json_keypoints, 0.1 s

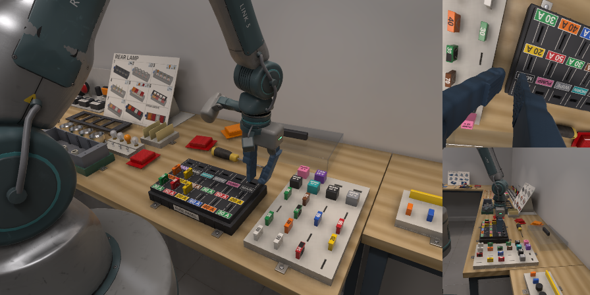R 424 -218 77, 2 8 -100, 37 93 8, 18. Base. Camera -175 -318 504, 84 24 -49, 23 -97 -9
{"arm": {"points": [420.9, -227.2, 196.2, 416.7, -235.4, 75.0, 430.8, -199.9, 78.2]}, "base": [0.0, 0.0, 0.000]}

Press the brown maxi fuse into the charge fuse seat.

{"arm": {"points": [424.4, -288.6, 181.8, 420.0, -298.3, 60.8, 434.2, -262.7, 63.5]}}
